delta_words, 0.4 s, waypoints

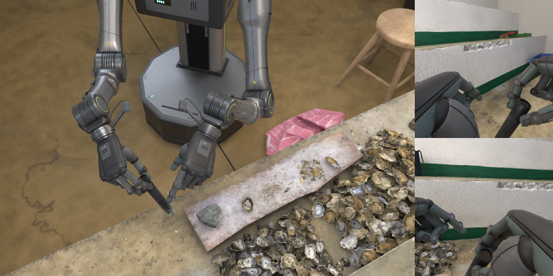R -189 864 457, 58 79 -20, 2 -26 -97, 18, tips 19 37 147, 28 73 149, 8 73 149, -12 51 67, -26 50 60. L -112 866 460, -55 80 -23, 0 27 96, 70, tips 18 3 148, 18 -118 149, 7 -52 88, -12 -48 78, -25 -46 71. Camera 1153, -1 82 57, 100 2 0

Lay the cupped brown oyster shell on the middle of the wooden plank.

R right 0 close 15t503524492i498487496m499488495r500500500l501500500 L right 52 down 34 away 21 tipnear 8 cw 14 tipright 14 close 22t500484496i500517500m500500500r500500500l501500499
